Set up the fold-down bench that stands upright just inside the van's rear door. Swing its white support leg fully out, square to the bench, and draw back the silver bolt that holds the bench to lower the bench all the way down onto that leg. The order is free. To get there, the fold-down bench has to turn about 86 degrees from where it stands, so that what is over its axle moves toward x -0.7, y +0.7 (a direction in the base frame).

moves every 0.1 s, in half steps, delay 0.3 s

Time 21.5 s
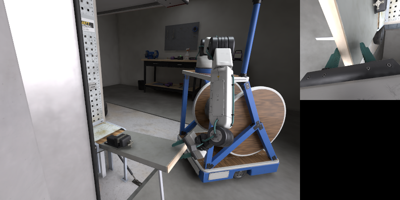C517 R536615404436562545449422535056

R502528499
R502524499
R502522499
R500514500
R500514500500498500500
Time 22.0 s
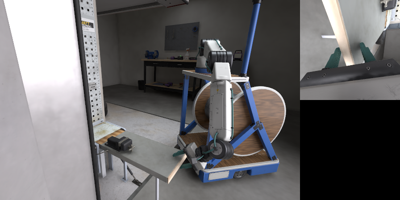C517 R538627403436562545449422535056

hold
hold
R512496493496500495510
R523476484496500495524
R531446478
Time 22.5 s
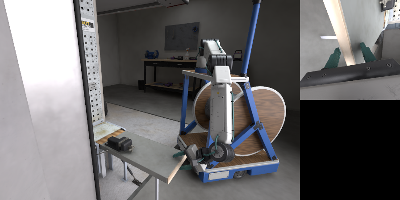C517 R538627403434559546452419534058

R531424478499500496538
R529412479
R525410483500500500519
R525412483
R524418485500500500506
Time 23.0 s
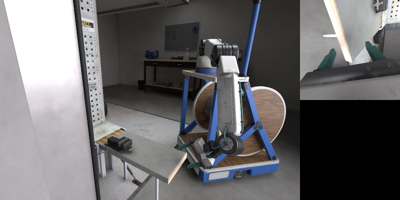C517 R545615398436562545449421535094

R518432488
R512454493
R506476498
hold
hold
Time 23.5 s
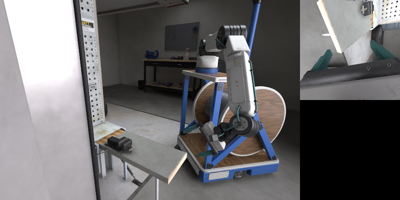C517 R551593394435562545449421535110

hold
hold
hold
hold
hold
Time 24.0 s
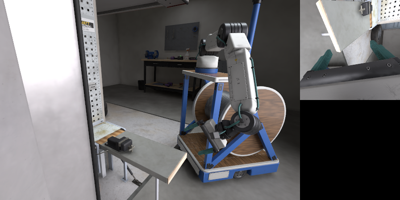C517 R551592394435562545449421535110

hold
hold
hold
hold
hold
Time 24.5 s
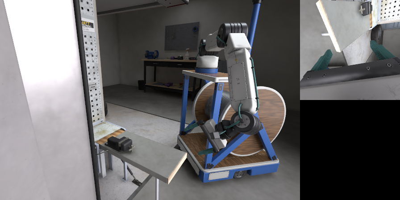C517 R551592394435562545450421535110

done
